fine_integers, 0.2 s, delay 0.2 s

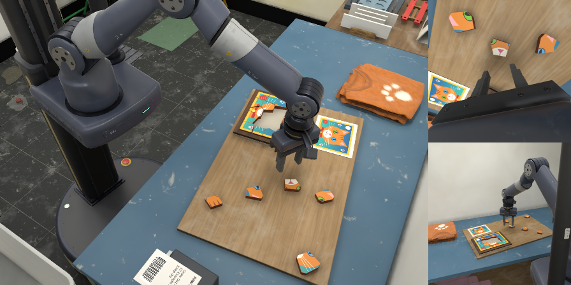R 602 205 58, 0 0 -100, -36 -93 0, 47. Base. Camera 844 -360 798, -44 49 -75, 75 67 0
60181,20511,5827,-30844,5803,-28,4682,0,0,0

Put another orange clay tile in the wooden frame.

63585,17520,4580,-30461,7539,-108,4682,-21,-3,0
